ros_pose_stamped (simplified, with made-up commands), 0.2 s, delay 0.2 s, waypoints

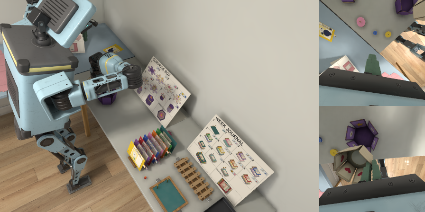R 297 -9 193, 1 0 -100, 14 -99 0, 5. L 361 328 315, 0 -1 -100, -87 -50 0, 0. Base. Camera -119 -1046 1267, 46 49 -74, 82 -56 13
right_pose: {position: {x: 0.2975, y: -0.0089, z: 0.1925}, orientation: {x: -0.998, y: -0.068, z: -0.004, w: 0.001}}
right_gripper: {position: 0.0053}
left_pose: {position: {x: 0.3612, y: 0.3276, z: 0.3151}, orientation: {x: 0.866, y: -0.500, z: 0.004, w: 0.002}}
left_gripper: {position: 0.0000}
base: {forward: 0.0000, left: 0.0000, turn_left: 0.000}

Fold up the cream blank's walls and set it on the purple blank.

right_pose: {position: {x: 0.3509, y: -0.0180, z: 0.1810}, orientation: {x: -0.998, y: -0.064, z: 0.001, w: 0.003}}
right_gripper: {position: 0.0000}
left_pose: {position: {x: 0.3613, y: 0.3278, z: 0.3152}, orientation: {x: 0.867, y: -0.498, z: 0.003, w: 0.002}}
base: {forward: -0.0001, left: -0.0001, turn_left: 0.000}
